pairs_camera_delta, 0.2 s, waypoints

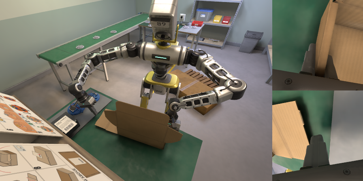R -270 150 882, 41 77 49, -85 13 52, 0. L 166 271 758, -16 94 30, -94 -24 24, 9. Base. Camera 730, -3 -75 -66

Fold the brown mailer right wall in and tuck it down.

R: position x=+5 y=+16 z=+9 rotation rx=+0.0 ry=-0.4 rz=-0.3 | L: position x=+2 y=+1 z=+1 rotation rx=+1.4 ry=-2.5 rz=+2.8 grip=-9 | base forward=+0 left=+0 turn_left=+0.0
